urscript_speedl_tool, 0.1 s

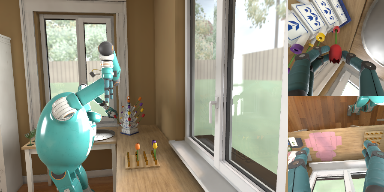R -176 99 909, 0 100 0, -11 0 99, 126, tips 0 -75 146, 12 74 147, -12 74 147. L -349 450 2146, 47 73 49, -81 58 -7, 25, tips 0 21 145, 12 -23 146, -12 -19 146. Base. Camera 656, 0 10 99, 100 2 0

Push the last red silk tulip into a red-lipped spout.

speedl(in_tool([0.000, 0.000, 0.000, 0.00, 0.00, 0.00]), a=5) # right
rq_move(0) # right
set_thumb([0.000, 0.000, 0.000]) # right
set_index([0.000, 0.000, 0.000]) # right
set_middle([0.000, 0.000, 0.000]) # right
speedl(in_tool([0.000, 0.004, -0.038, 0.00, 0.00, 0.00]), a=5) # left
rq_move(194) # left
set_thumb([0.000, 0.017, 0.001]) # left
set_index([0.000, -0.016, 0.001]) # left
set_middle([0.000, -0.016, 0.001]) # left
set_base([0.000, 0.000, 0.00])
